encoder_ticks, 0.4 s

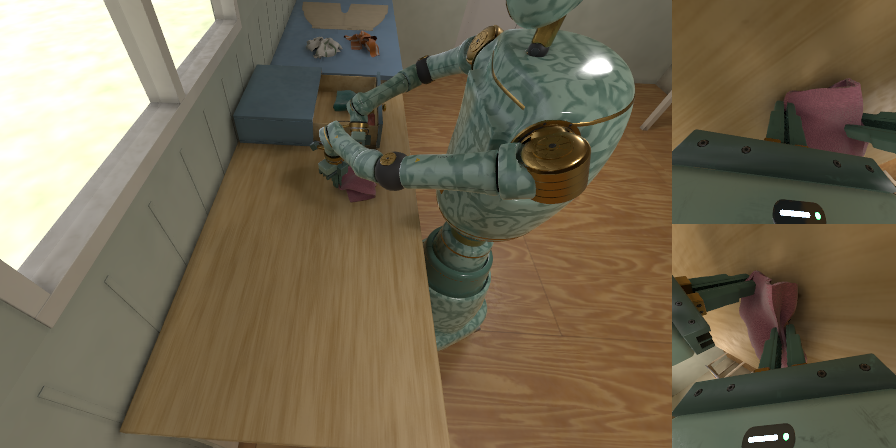R joints 36 54 -54 102 109 -70 46, 401 -193 37, -2 62 -79, 0 -79 -62, 9. L joints 68 -17 -87 41 97 -90 39, 465 -121 18, -7 -8 -99, -71 -70 11, 3. Torso joints 354. Base. Camera 419 716 813, 3 -63 -77, -100 -8 2
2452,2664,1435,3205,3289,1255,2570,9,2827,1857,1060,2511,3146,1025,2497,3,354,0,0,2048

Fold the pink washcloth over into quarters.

2551,2664,1395,3311,3241,1170,2782,5,2848,2020,1106,2773,3183,1013,2566,0,354,0,0,2048
